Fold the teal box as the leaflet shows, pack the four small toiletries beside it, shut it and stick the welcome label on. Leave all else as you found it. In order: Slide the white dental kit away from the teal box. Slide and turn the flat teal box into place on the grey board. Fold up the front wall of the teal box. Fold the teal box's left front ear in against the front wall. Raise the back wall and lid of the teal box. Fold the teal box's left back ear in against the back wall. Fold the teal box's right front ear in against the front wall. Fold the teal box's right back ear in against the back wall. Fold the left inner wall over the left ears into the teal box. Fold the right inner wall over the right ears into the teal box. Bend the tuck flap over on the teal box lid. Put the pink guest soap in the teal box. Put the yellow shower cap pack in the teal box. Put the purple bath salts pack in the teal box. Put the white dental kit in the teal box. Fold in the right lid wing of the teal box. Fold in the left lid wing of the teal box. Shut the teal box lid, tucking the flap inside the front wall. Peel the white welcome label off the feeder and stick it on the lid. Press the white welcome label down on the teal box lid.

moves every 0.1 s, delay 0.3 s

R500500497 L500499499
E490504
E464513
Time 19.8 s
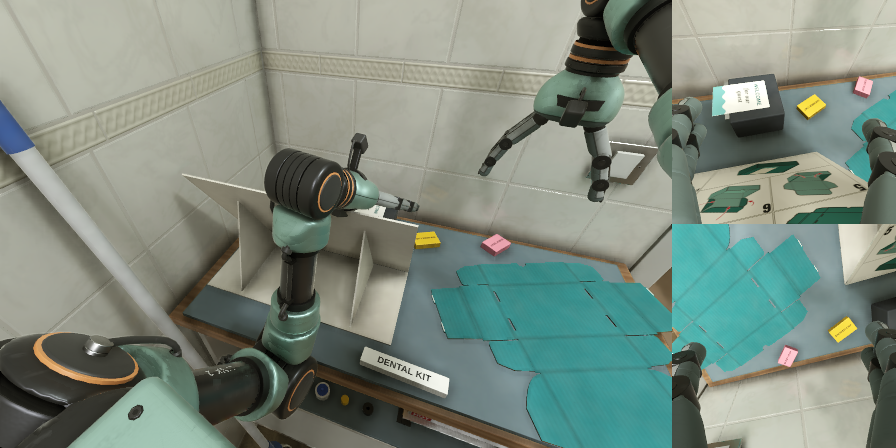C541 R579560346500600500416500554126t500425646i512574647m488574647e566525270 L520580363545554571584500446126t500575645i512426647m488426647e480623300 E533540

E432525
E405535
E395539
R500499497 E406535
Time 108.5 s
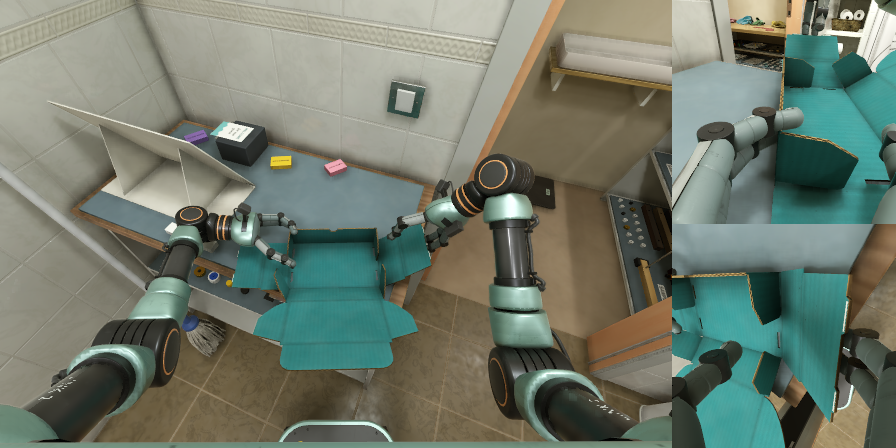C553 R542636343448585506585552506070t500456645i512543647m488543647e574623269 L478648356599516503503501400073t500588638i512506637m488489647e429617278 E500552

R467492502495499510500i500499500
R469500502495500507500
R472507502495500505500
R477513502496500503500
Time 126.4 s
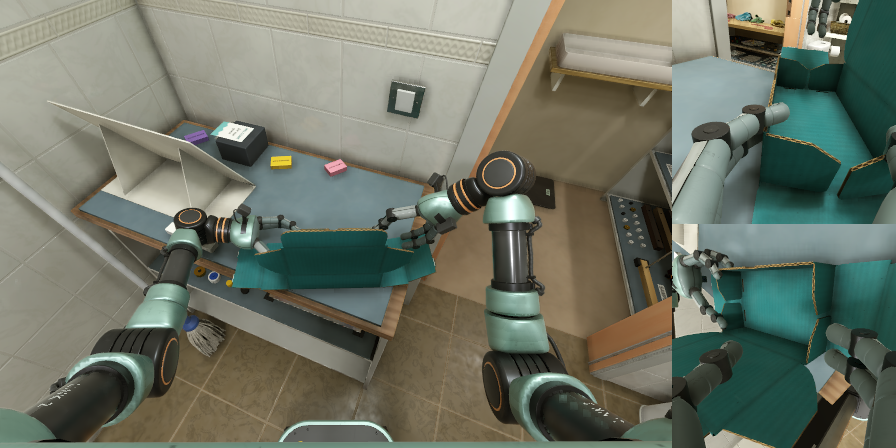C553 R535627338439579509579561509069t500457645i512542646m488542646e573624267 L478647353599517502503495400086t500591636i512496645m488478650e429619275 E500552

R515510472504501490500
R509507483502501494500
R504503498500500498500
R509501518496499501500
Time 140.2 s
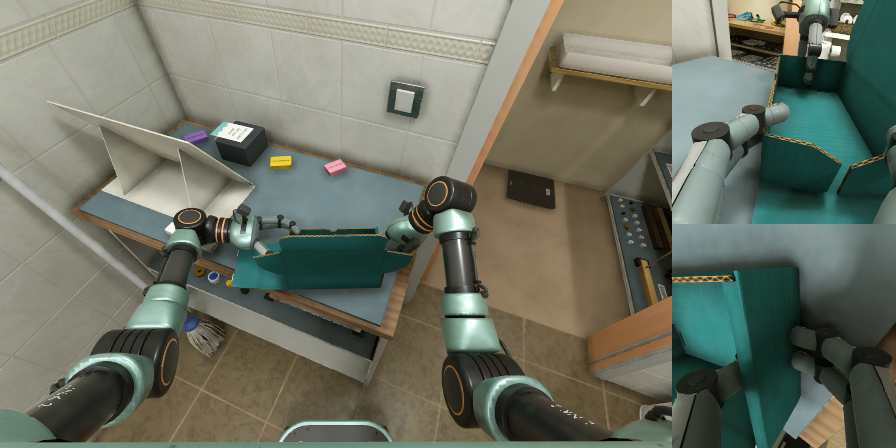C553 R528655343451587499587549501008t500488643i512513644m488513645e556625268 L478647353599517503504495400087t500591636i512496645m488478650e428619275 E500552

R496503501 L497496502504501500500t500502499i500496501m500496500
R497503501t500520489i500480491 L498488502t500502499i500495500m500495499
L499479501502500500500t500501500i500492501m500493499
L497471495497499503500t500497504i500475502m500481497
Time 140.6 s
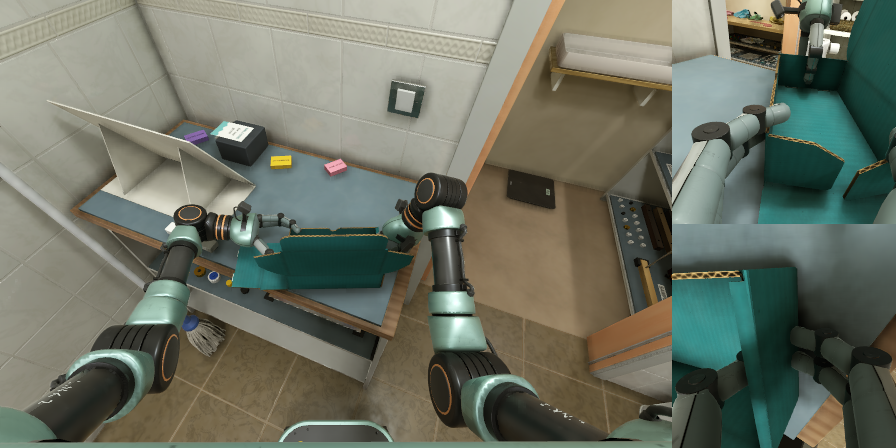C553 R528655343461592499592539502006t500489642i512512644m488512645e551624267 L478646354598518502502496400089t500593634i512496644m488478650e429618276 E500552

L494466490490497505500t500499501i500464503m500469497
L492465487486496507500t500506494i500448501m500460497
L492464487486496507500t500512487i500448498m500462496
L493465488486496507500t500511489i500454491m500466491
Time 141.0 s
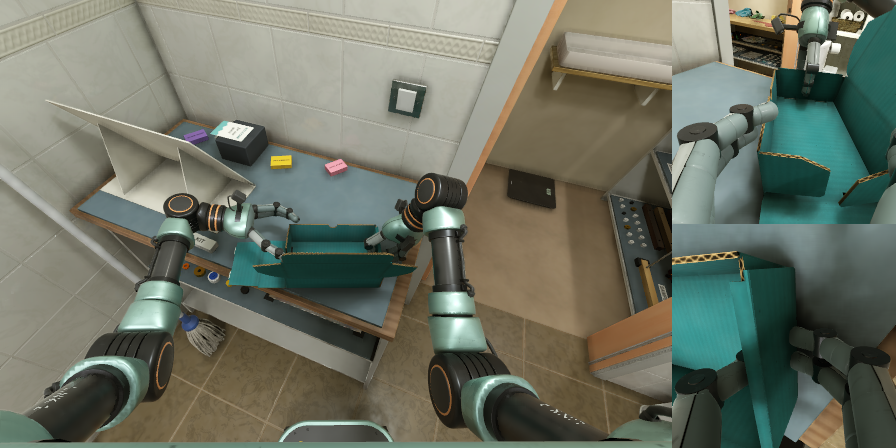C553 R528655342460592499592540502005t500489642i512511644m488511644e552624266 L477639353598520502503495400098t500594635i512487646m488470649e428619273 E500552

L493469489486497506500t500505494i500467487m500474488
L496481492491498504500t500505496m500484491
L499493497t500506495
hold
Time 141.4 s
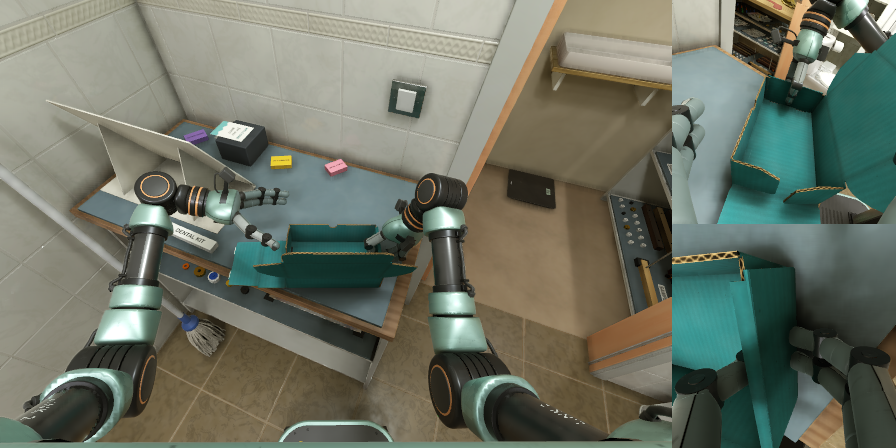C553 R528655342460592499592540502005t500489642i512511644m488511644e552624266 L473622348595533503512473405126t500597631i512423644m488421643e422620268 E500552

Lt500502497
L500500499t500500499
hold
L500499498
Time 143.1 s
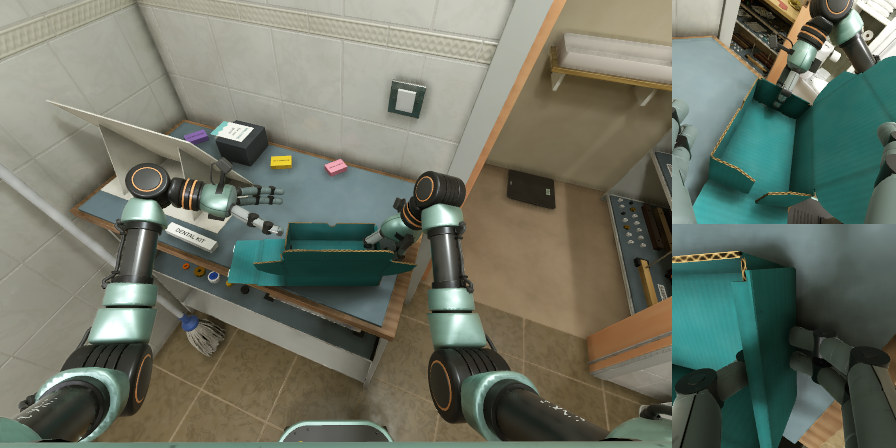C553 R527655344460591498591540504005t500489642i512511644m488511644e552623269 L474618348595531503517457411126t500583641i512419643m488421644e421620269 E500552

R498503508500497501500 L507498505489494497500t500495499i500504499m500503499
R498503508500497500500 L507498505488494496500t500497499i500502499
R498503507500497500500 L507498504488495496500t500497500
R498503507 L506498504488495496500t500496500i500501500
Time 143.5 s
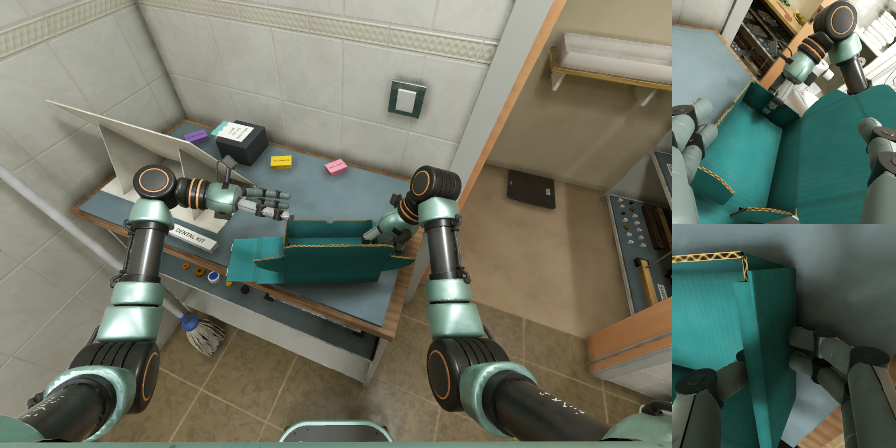C553 R526655346460591497591540507005t500489642i512511644m488511644e551621272 L476617349596528504520443420120t500572646i512434647m488435647e423620270 E500552

R498503507500498501500 L506498505488495497500t500496501i500504501m500504501
R498503507500497501500 L507498505489495497500t500498500i500500501m500499500
R498503507500497501500 L507498505489495496500m500499500
R499503507500497500500 L506498504488495496500i500499500
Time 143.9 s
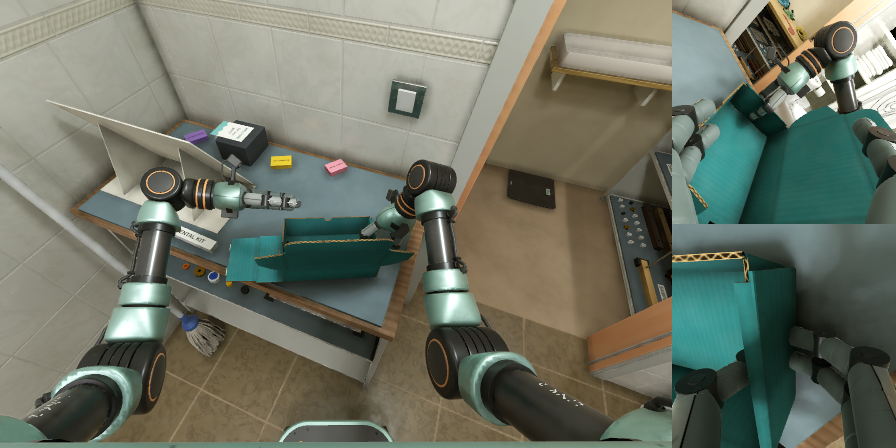C553 R525655350460592495591540510005t500488642i512511644m488510644e551619275 L479616352597523508523427436112t500566646i512437646m488437646e425621270 E500552

R498503507500497500500 L506498504488494497500
R498503507 L507498504489494497500
R498503507500498501500 L507498504488495496500
R498503507500497501500 L506498505488495496500
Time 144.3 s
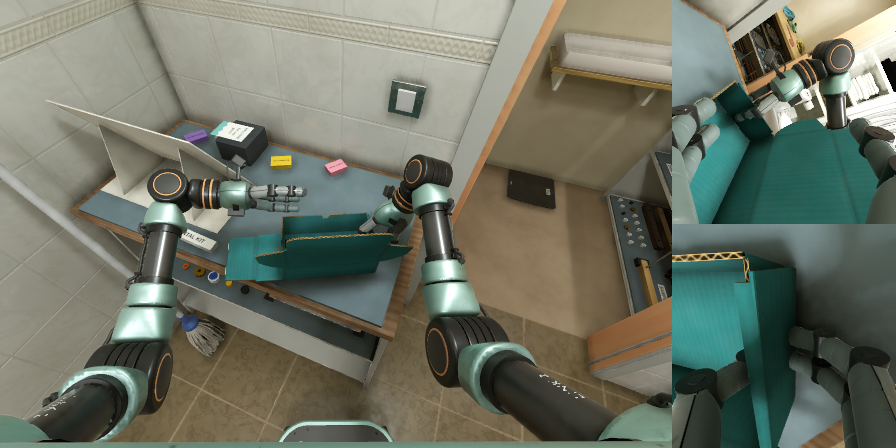C553 R524655353460592493590540514005t500488642i512511644m488510644e551617279 L482616354597519512523416451110t500564646i512437647m488437647e428621270 E500552

R499503508500497500500 L506498505488495497500
R498503507500497500500 L507498504489495497500
R498503507500497501500 L507498504489495496500
R498503507500497501500 L507498504488494496500
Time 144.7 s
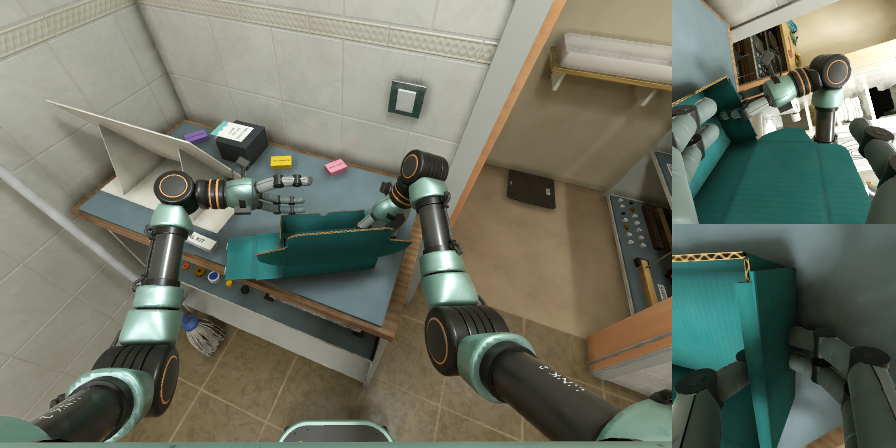C553 R523655356460591492590541517005t500488642i512511644m488510644e551614282 L485615356597517516521407469110t500564646i512438647m488437647e430622269 E500552

R499503507 L506498505488494497500
R498503507500498500500 L506498505488495497500
R498503507500497500500 L506497504489495496500
L504498503493497497500
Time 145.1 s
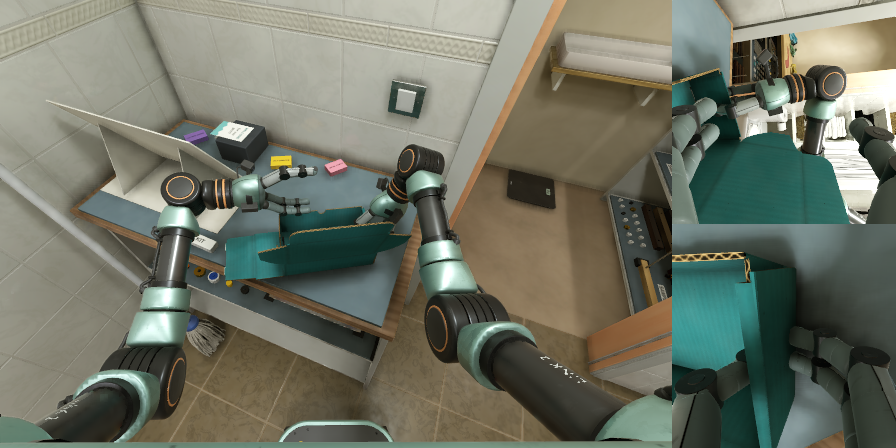C553 R522655358461591490589541521005t500488642i512511644m488510644e551611286 L487614358597515521518402487110t500564646i512438647m488437647e433623268 E500552

hold
hold
hold
L518505504501500497500
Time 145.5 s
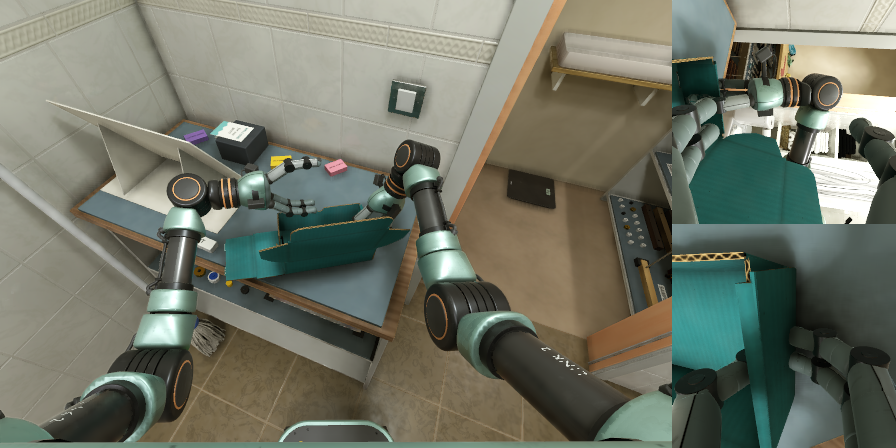C553 R521655361461592489588540524005t500488642i512511644m488510644e550609288 L490613360596514526513401503110t500564646i512438647m488437647e435623268 E500552

L537510509502500494500
L545512511502500492500
L543512512502499492500
L536515510502499493500
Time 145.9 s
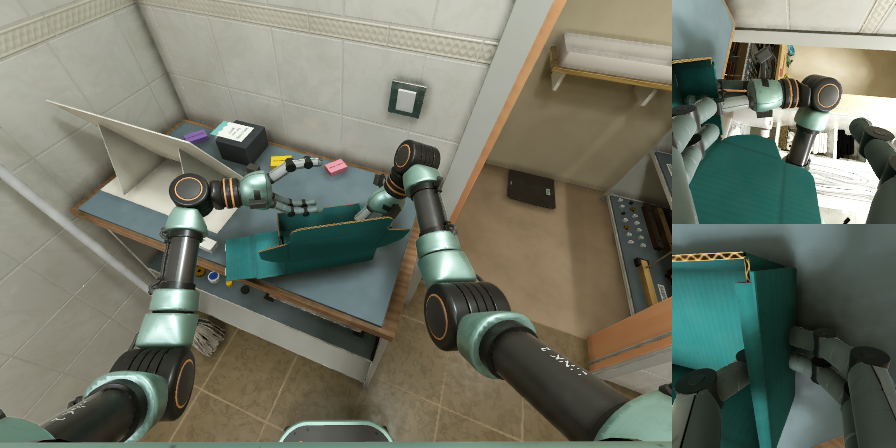C553 R522655361462592489589540524005t500488642i512511644m488510644e551609288 L493614361596512526511401503110t500564646i512438647m488437647e438623268 E500552

L527516507502500494500
L518518504502500494500
L510519502501500496500
L505517501
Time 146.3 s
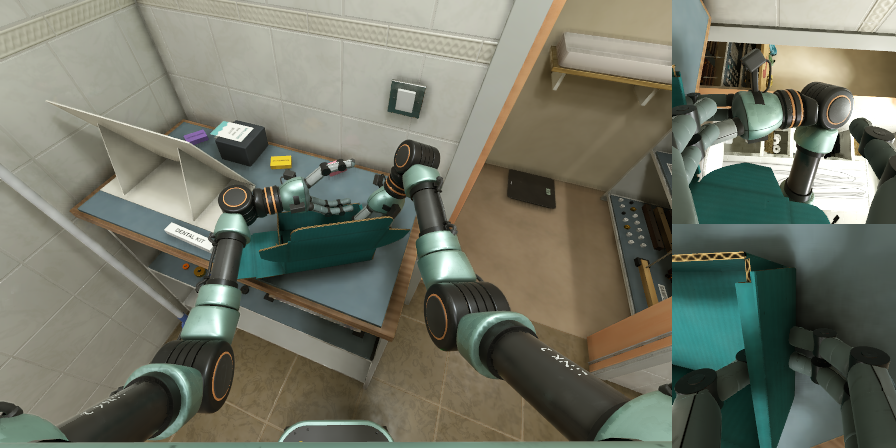C553 R521655361461592489588540524005t500488642i512511644m488510644e550609288 L510620366597500526500400500110t500564646i512438647m488437647e451622271 E500552

L501514500
R500502500 L499514500m500499500
L499517500i500496499m500496499
L500518500i500491498m500491498
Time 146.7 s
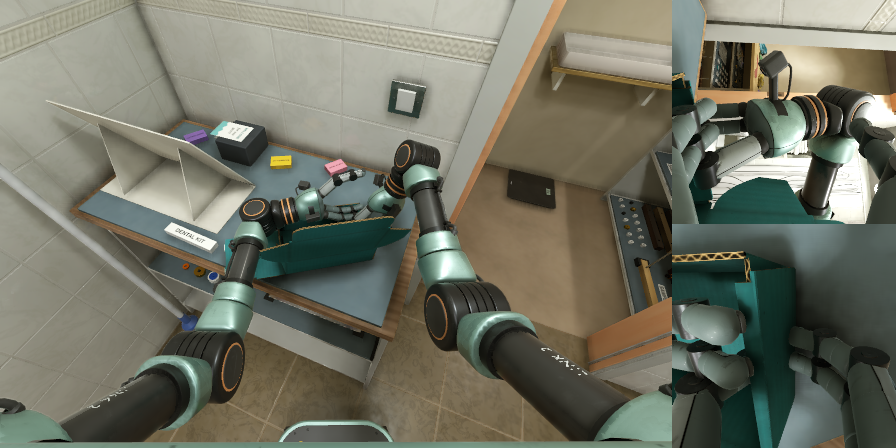C553 R521655361461592489588540524005t500488642i512511644m488510644e550609288 L516627367596493526494400498110t500564646i512438647m488437647e454620274 E500552

L501518500i500486498m500486498
L500518500i500481497m500480497
L499519499i500476496m500475496
Li500471494m500470494
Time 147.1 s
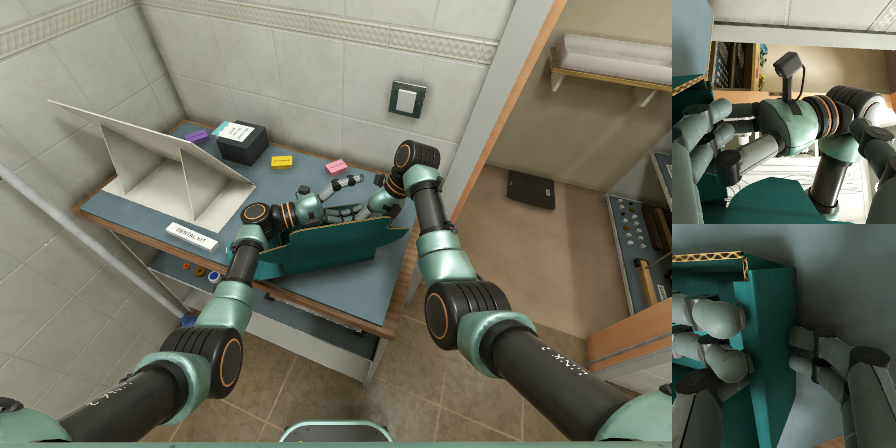C553 R522655362462592489589540524005t500488642i512511644m488510644e551608289 L516631368596493525493400498096t500564646i512451648m488451648e454619276 E500552

R500503500 L500516500i500467493m500466493
L501516500i500463491m500462491
Li500460490m500459490
Li500458488m500457488
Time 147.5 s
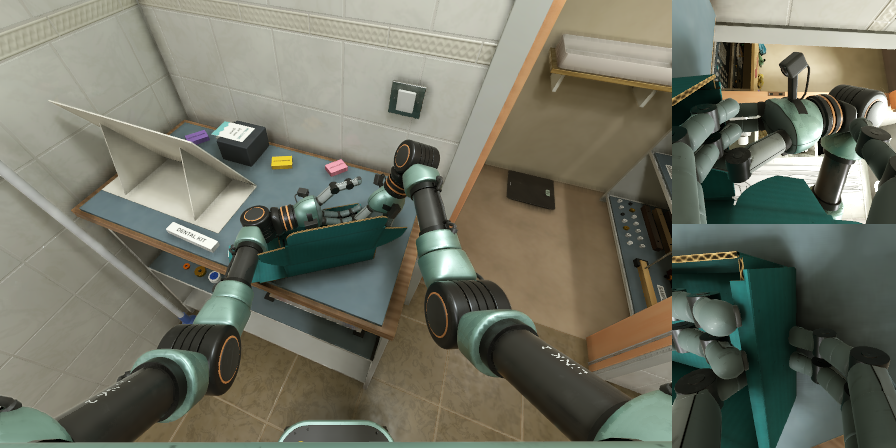C553 R522655362462592490589539524006t500488643i512511644m488510644e551608290 L515633368596491525492400497092t500564646i512455649m488456649e453619277 E500552

L502517499i500456486m500455486
L500520499i500454485m500453484
Rt500521489i500481491m500482491 L499521499i500453483m500452483
Li500452482m500450481
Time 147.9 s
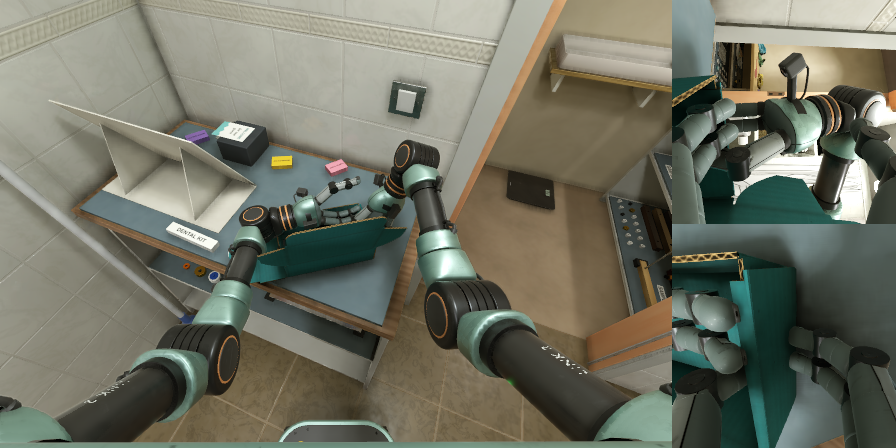C553 R522655362462592490589539524006t500488643i512511644m488510644e551608290 L514632368596491525492400497095t500564646i512452649m488452649e453619277 E500552

L502521499498499503500i500450480m500450480
Li500451480m500451480
Li500451479m500451479
L504518499i500451478m500450478
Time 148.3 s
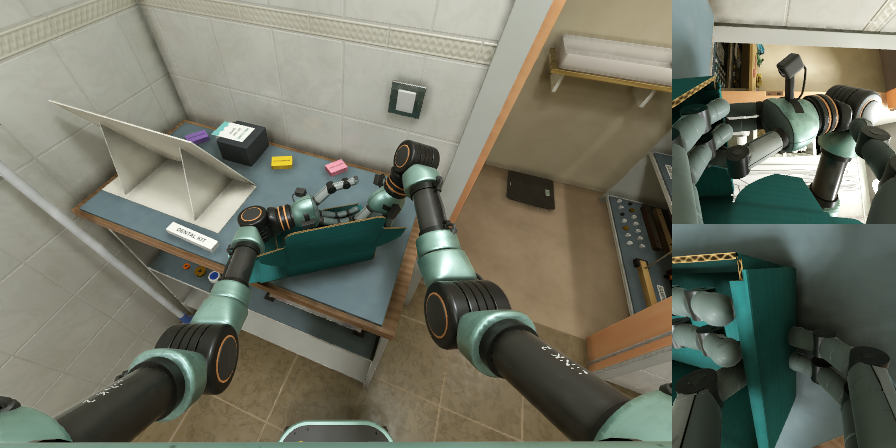C553 R522655362462592490589539524006t500488643i512511644m488510644e551608290 L513632368596490525491400496099t500564646i512447648m488448648e452619278 E500552

L507501500
L508482500m500452478
L498468497498500507500i500483492
L482463492497500510500i500522510m500466481
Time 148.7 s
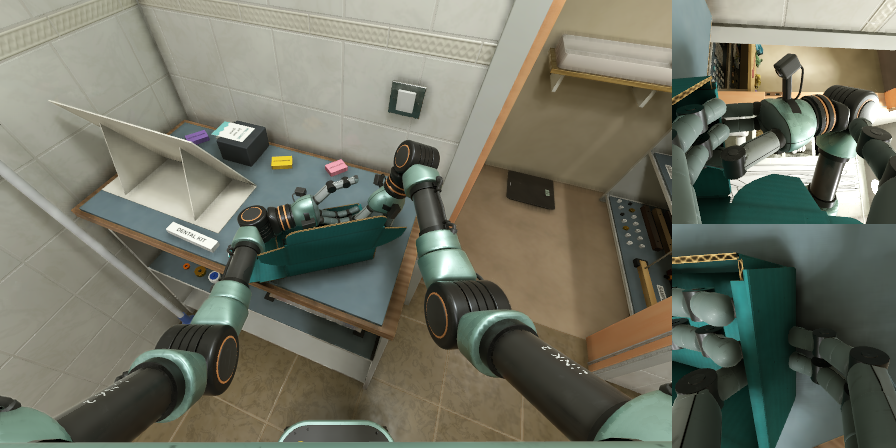C553 R522655362462592490589539524005t500488643i512511644m488510644e551608290 L513631368596490526490401496103t500564646i512444647m488444647e452619277 E500552

L465468489498500510500i500529513m500511506
L455477487498500511500i500526511m500527513
L453484486497500510500i500515505m500530513
L457486487497500509500m500522508
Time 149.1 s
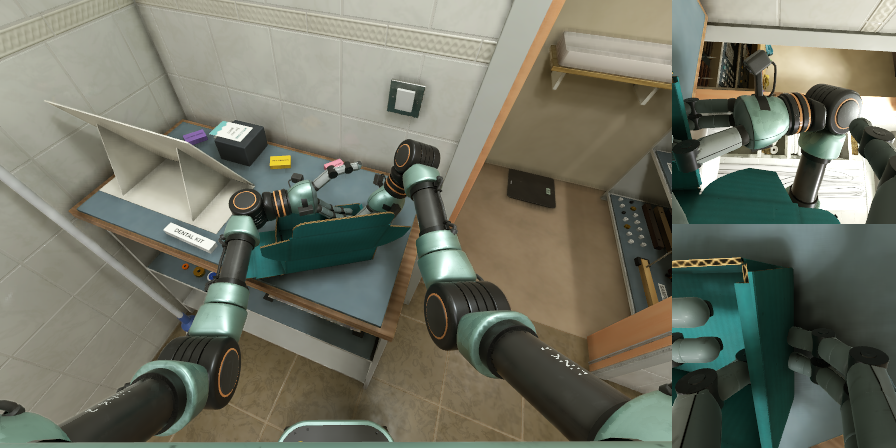C553 R521655361461592489588540524005t500488643i512510644m488509644e550608288 L511619366597500526500400500126t500564646i512410636m488405633e451622271 E500552

L475492492
L493497497500501502500
hold
hold
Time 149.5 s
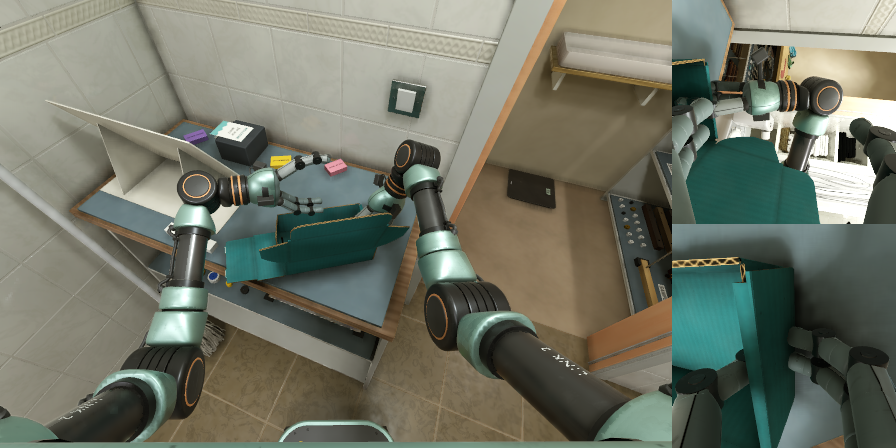C553 R522655361462592489589540524005t500488643i512510644m488510644e551609288 L492612361595516526516401504113t500564646i512436646m488432645e437623268 E500552

hold
Lt500501500i500501500m500501500
R502502493500502501500 L499501496499502503500t500493500i500510500m500509500
R504502487500505501500 L498503493499504506500t500489500i500512500m500512500
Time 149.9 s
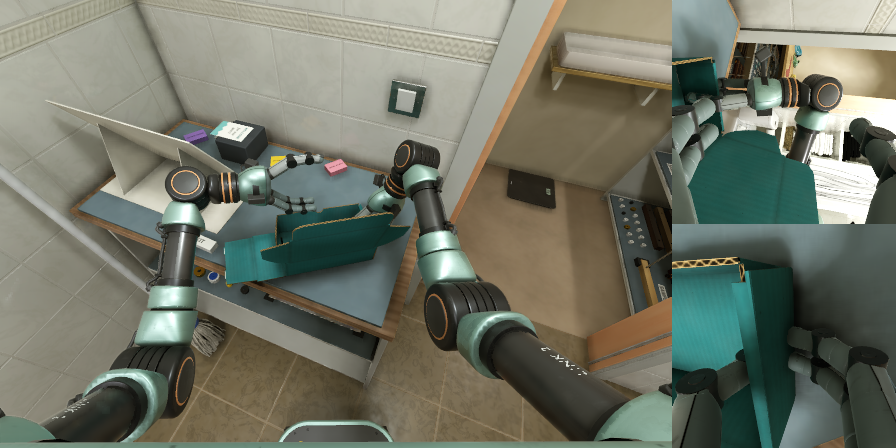C553 R521655361461592489588540524005t500488643i512510644m488510644e550609288 L490611360595518526518402504111t500564646i512437646m488436647e435623269 E500552

R506502484500506500500 L498503491499505508500i500512500m500512500
R507502482500505500500 L499503491499505509500t500492500i500512500m500512500
R506502482499505501500 L499503491499505508500t500495500i500506500m500505500
R506502483499506501500 L499504491499506508500t500495500i500505500m500505500
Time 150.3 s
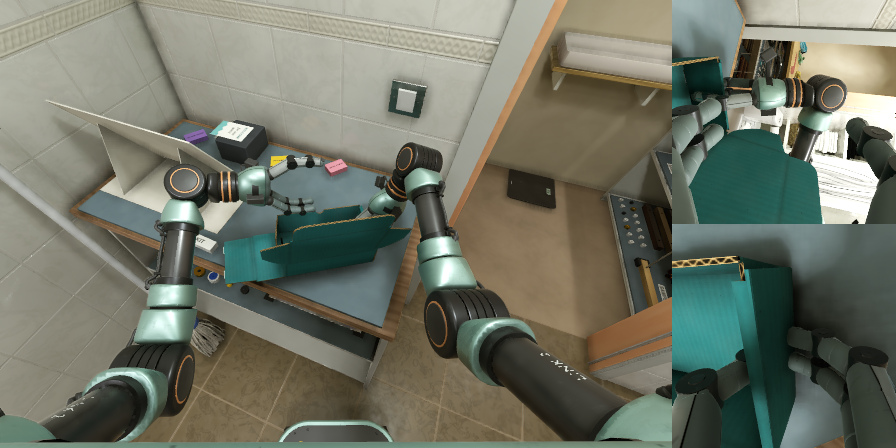C553 R522655358461591491589540521005t500488643i512509644m488510644e551611285 L490612358595522523522403505098t500559646i512444646m488443647e435623269 E500552

R506502483499506500500 L498504491499506509500t500494500i500504500m500505500
R506502483500505500500 L498503491499505509500t500501500i500503500m500503500
R506502483500505500500 L499503491499505508500t500490500i500512500m500512500
R506502483499506500500t500522488i500483492m500483493 L499503491499506508500t500497500i500501500m500502500
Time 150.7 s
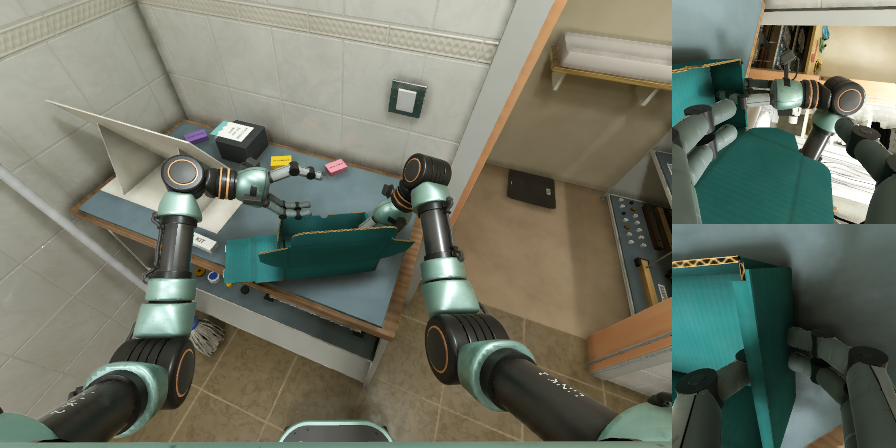C553 R524655353460591494590541515005t500488643i512509644m488510644e551617278 L489614355593533516532406504082t500552646i512453646m488452647e435621271 E500552

R506502483499506500500 L499503491498506509500t500496500
R506502484499505500500 L499503492498505508500
R505502489 L500502495
L500500497500501502500
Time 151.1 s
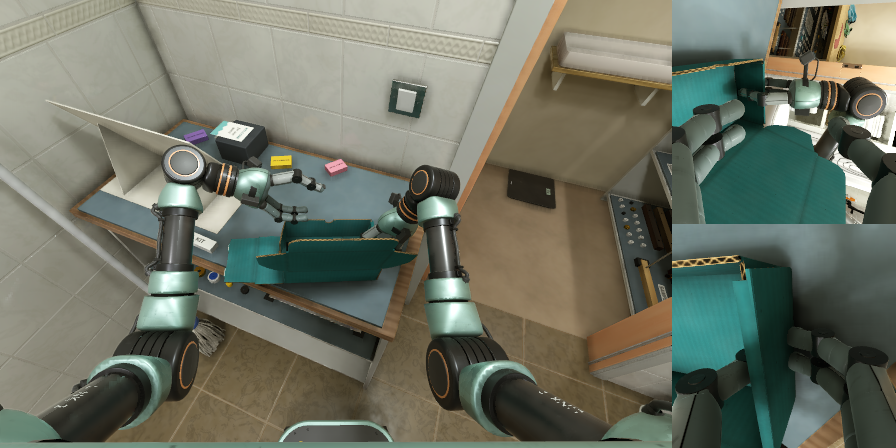C553 R526655346460592498591540506005t500488643i512509644m488510644e551622270 L488616351589546507546411502066t500544646i512461647m488461647e437620274 E500552

R501502497 Lm500499500
hold
hold
hold
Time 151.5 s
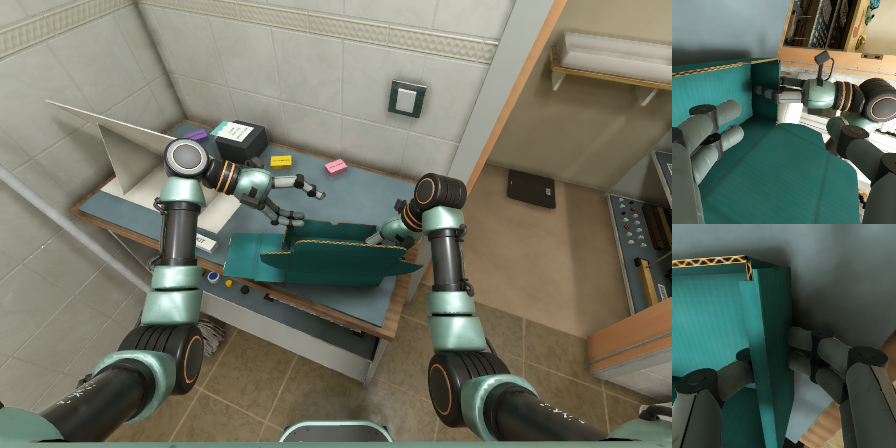C553 R527655342460592499592540502004t500488643i512510644m488510645e552624266 L488618349585553502553415502070t500544646i512457646m488458646e438619275 E500552

L501499499
hold
L501499499
hold
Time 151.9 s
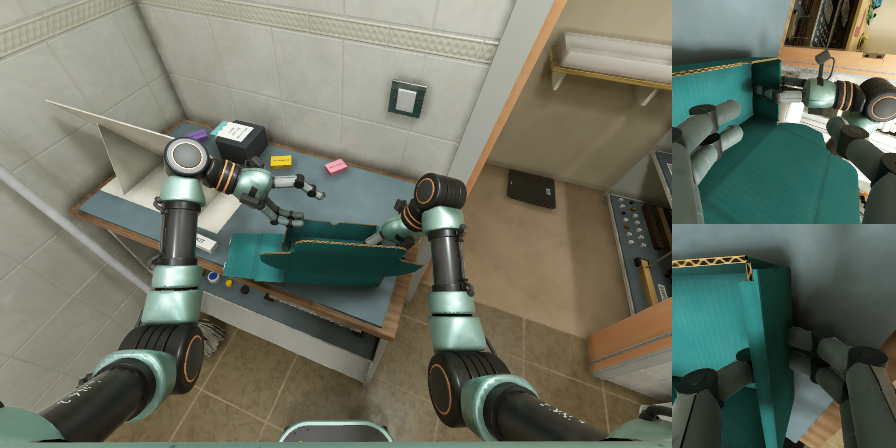C553 R527655342460592499592540502004t500488643i512510644m488510645e552624266 L488618349585553502553415501070t500544646i512457646m488457646e438619275 E500552

hold
R501500498t500516492i500487494m500487494
R500498498t500506497i500495498m500495498
Rt500499500i500501500m500501500
Rt500498500i500502500m500502500
Rt500498500i500503500m500503500
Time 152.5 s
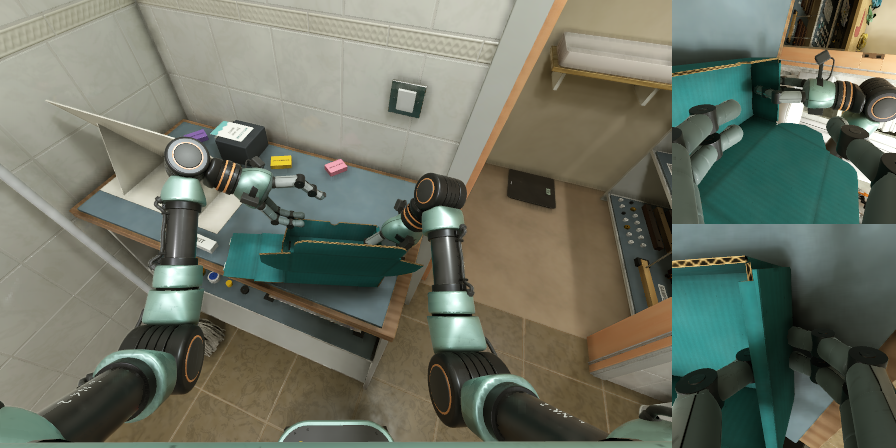C553 R527655342460592499592540502005t500488643i512510644m488510645e552624266 L488618349585553502553415501070t500544646i512457646m488457646e438619275 E500552

Rt500499499m500503500
Ri500502500
hold
hold
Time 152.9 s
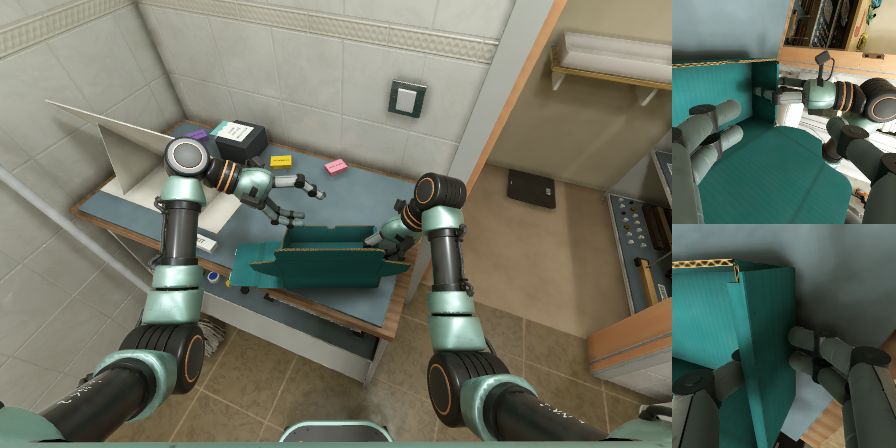C553 R527655342460592498592540502010t500484644i512512644m488512645e551624266 L488618349585553502553415501070t500544646i512457646m488457646e438619275 E500552

hold
R501498498
R501498496
hold
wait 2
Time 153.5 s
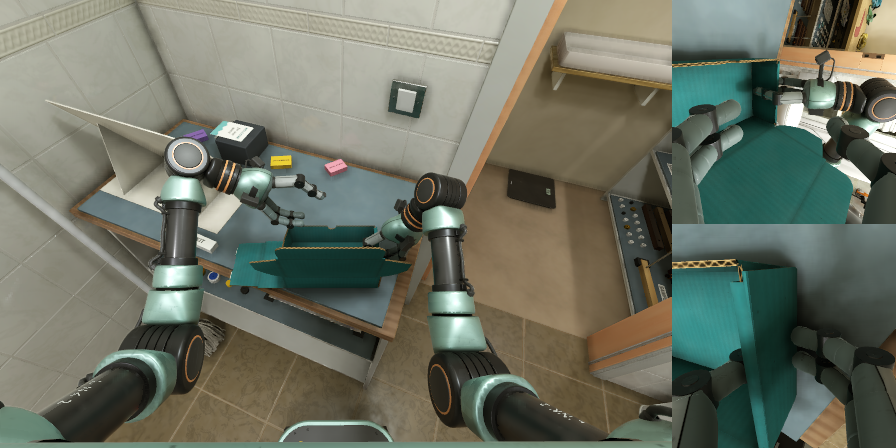C553 R527655342460592498591540502013t500484643i512514644m488514645e552624266 L488618349585553502553415501070t500544646i512457646m488457646e438619275 E500552

R500480496501502505500t500494501i500506501m500507501 L482503496500500506500
R500463494502504510500t500492502i500509502m500509501 L464506493500501512500
R501463496501503514500i500509502m500509501 L457507492500502515500
R501471500499501517500t500495501m500506501 L457507492500501515500
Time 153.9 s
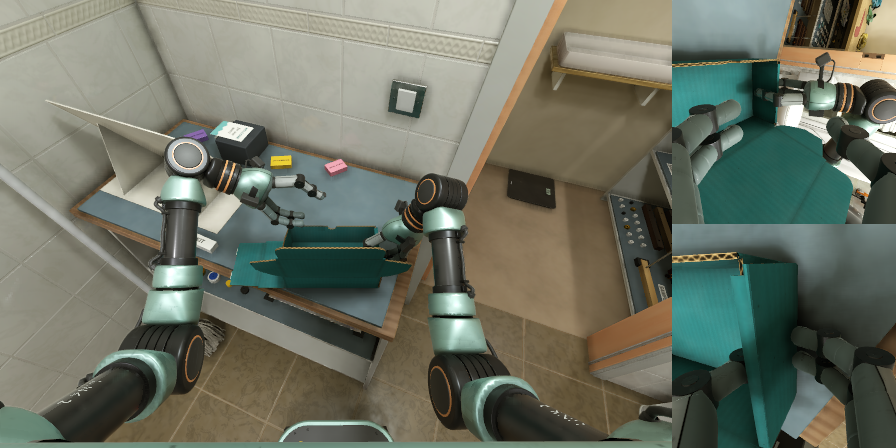C553 R527654341460592498591540502013t500484643i512514644m488514645e552624266 L488618349585553502553415501070t500544646i512457646m488457646e438619275 E500552

R500472505499500518500t500497501i500504501 L457508493500497515500
R498475507499500517500 L462507493500494514500
R498483505500500511500 L475504495500496509500
Rm500501500 L491500497
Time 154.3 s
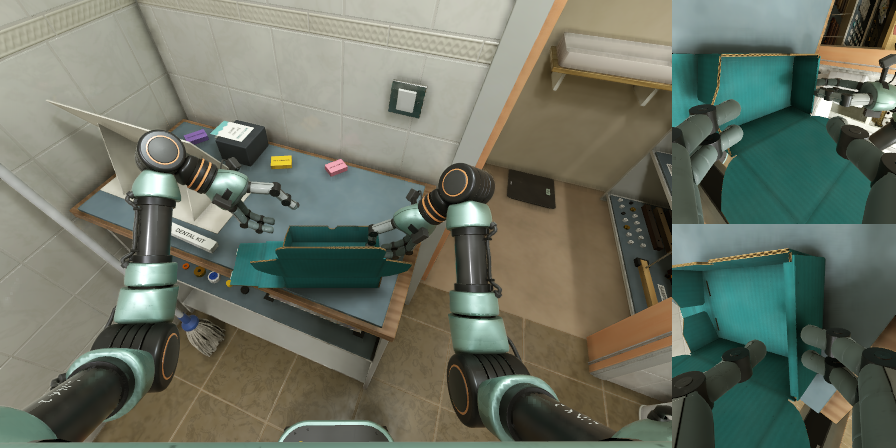C553 R527640341443582501582557499029t500476645i512523646m488523646e561624267 L470621347573569501569427501070t500544646i512457646m488457646e428618276 E500552

hold
hold
hold
hold
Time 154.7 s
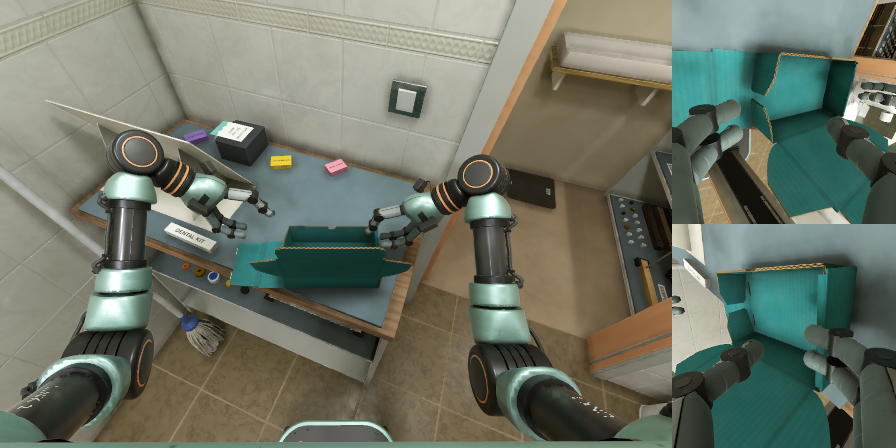C553 R526633343431572501572569499033t500474645i512524647m488524646e567623269 L459624345563577504577437505070t500544646i512457646m488457646e421617273 E500552

R498500499500500502500t500505500i500495500m500495500 L485509496500500506500
R496501500500500503500 L471519493501500512500
R495502500500500504500t500505500i500495500 L471530492500502512500
R494502500500500504500t500501500i500499500m500499500 L479536494498504510500
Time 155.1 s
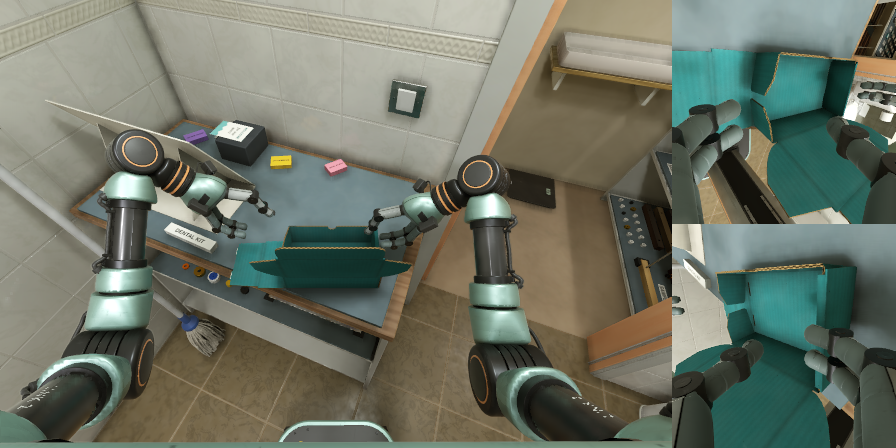C553 R526633343431572501572569499033t500474645i512525647m488525646e567623269 L459624345563577504577437505070t500544646i512457646m488457646e421617273 E500552

R495502501500500504500t500507498i500495499m500495499 L484541494498505510500
R496502501500500504500t500502500i500498500m500498500 L487538495500505509500
Rt500506499i500495499m500496499 L492523496
Rt500498501i500501500m500500501
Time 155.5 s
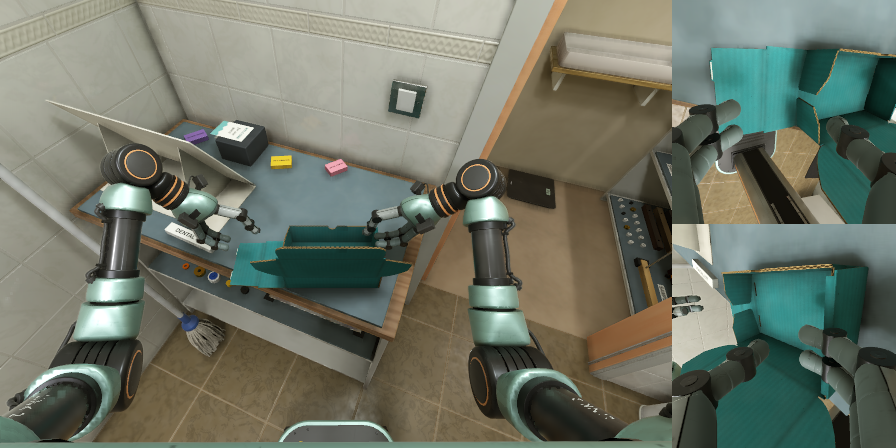C553 R524634343427568501568573498024t500479645i512520647m488520646e567623269 L448636342550587502587450503070t500544646i512457646m488457646e418618269 E500552

Ri500501500 L499499499500500501500
hold
hold
R501506503501499500500 L501506500500499500500
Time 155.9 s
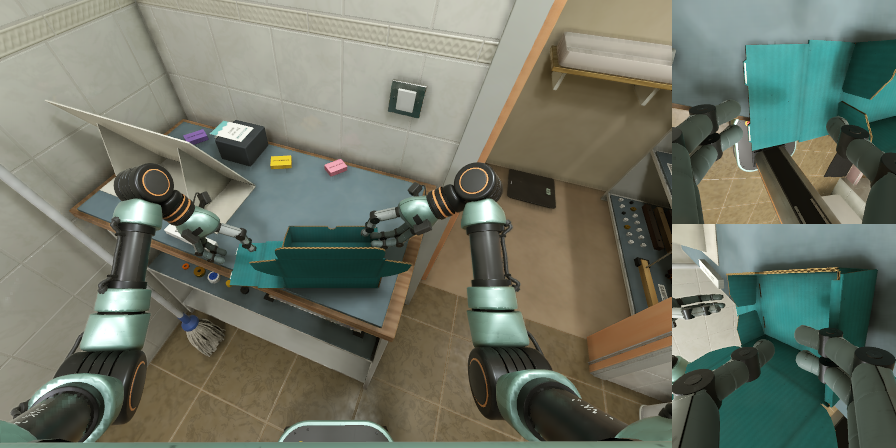C553 R523635343424566501566576498017t500483645i512517646m488518646e567623268 L444647341543590499590457499070t500544646i512457646m488457646e419620266 E500552

R501512505 L502512501
R500512503500499500500 L502514501
R501509500 L502513500
R505506499 L502507499
